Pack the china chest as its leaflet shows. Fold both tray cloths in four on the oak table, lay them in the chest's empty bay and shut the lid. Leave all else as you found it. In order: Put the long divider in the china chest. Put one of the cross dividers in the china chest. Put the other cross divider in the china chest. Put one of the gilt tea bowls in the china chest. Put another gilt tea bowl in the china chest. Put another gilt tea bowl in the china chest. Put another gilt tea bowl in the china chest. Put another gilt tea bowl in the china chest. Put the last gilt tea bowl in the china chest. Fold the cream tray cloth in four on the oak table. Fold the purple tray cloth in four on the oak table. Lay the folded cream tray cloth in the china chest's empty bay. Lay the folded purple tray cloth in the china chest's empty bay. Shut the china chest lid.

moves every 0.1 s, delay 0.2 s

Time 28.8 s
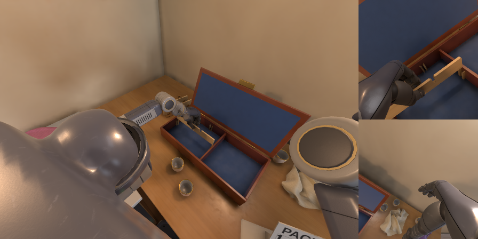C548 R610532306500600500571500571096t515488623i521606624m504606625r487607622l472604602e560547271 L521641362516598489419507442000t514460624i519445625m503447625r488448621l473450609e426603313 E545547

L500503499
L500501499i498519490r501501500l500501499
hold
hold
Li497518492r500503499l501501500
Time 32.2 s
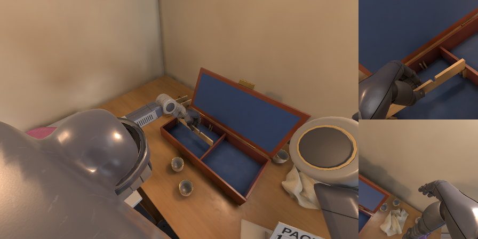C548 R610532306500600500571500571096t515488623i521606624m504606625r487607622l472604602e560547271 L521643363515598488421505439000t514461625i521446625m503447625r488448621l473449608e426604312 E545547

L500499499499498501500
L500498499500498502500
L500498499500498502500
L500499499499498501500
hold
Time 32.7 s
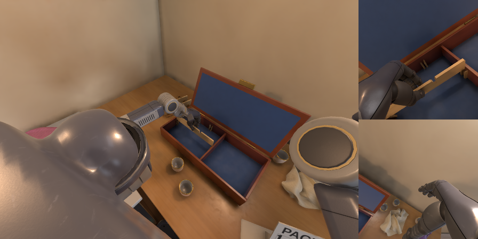C548 R610532306500600500571500571096t515488623i521606624m504606625r487607622l472604602e560547271 L521643363512598487423501436000t514461625i521446625m503447625r488448621l473449608e427603314 E545547

L500499499500499501500
hold
hold
L500500498
L500501498
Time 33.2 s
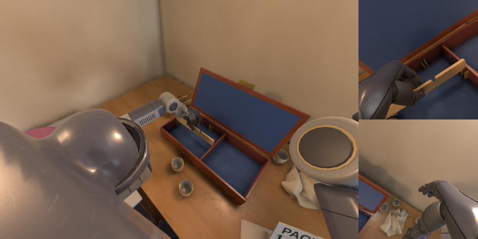C548 R610532306500600500571500571096t515488623i521606624m504606625r487607622l472604602e560547271 L521643363511598487425500434000t514461625i521446625m503447625r488448621l473449608e427603315 E545547

L500502498499501500500
L500503499
L500504499500501499500
L500504498r500503498
L500504498
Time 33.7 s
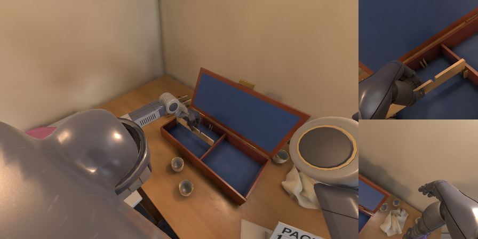C548 R610532306500600500571500571096t515488623i521606624m504606625r487607622l472604602e560547271 L521645363511598485424499435000t514461625i521446625m503447625r488448621l473449608e428603315 E545547

L500505498
L500504499
L499502499
hold
L500499499
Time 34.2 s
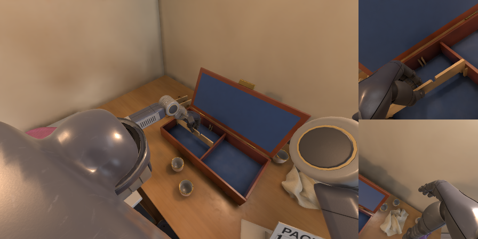C548 R610532306500600500571500571096t515488623i521606624m504606625r487607622l472604602e560547271 L521647363512598486424500435000t514461625i521446625m503447625r487448621l473449608e428605314 E545547

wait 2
L500500499
L500502499
L500504498
L500505498
L500506499
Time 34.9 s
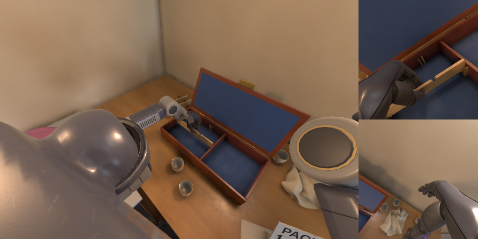C548 R610532306500600500571500571096t515488623i521606624m504606625r487607622l472604602e560547271 L521648363512598486424500435000t514461625i521446625m503447625r487448621l473449608e428605313 E545547

L500507499
L500507498e500500501
L500507498
L500506499
L500506499
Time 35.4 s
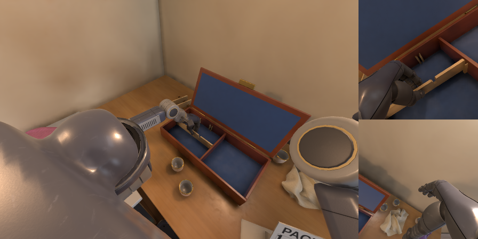C548 R610531306500600500571500571096t515488623i521606624m504606625r487607622l472604602e560547271 L521652363512598486424500435000t514461625i521446625m503447625r487448621l473449608e428606313 E545547

L499504499
L499503499
hold
hold
L500501499t502475489i498515493m501508496r500502499
